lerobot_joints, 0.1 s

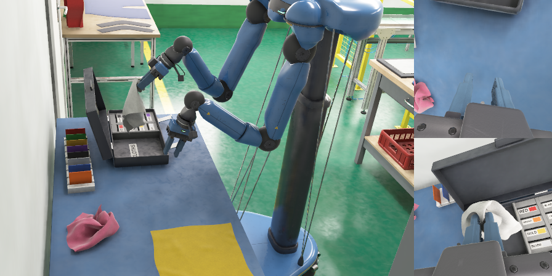R joints -23 20 124 -16 -101 19, 583 -68 307, 70 1 -71, -6 -100 -7, 9. L joints -10 3 120 -4 -104 -81, 494 154 130, 34 0 -94, -94 0 -34, 32. Torso joints 695. Base. Camera 792 1691 1102, -23 -83 -50, -97 23 8
{"right_j1.pos": -23.0, "right_j2.pos": 20.1, "right_j3.pos": 123.9, "right_j4.pos": -16.0, "right_j5.pos": -101.1, "right_j6.pos": 18.6, "right_grip.pos": 10, "left_j1.pos": -10.5, "left_j2.pos": 3.3, "left_j3.pos": 119.6, "left_j4.pos": -3.8, "left_j5.pos": -103.5, "left_j6.pos": -81.2, "left_grip.pos": 34, "t1.pos": 695.3, "forward.pos": 0.0, "left.pos": 0.0, "turn_left.pos": 0.0}

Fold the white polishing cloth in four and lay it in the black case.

{"right_j1.pos": -23.7, "right_j2.pos": 20.3, "right_j3.pos": 126.2, "right_j4.pos": -17.3, "right_j5.pos": -100.7, "right_j6.pos": 18.2, "right_grip.pos": 8, "left_j1.pos": -10.5, "left_j2.pos": 3.3, "left_j3.pos": 119.6, "left_j4.pos": -3.8, "left_j5.pos": -103.5, "left_j6.pos": -81.2, "left_grip.pos": 34, "t1.pos": 695.3, "forward.pos": 0.0, "left.pos": 0.0, "turn_left.pos": 0.0}
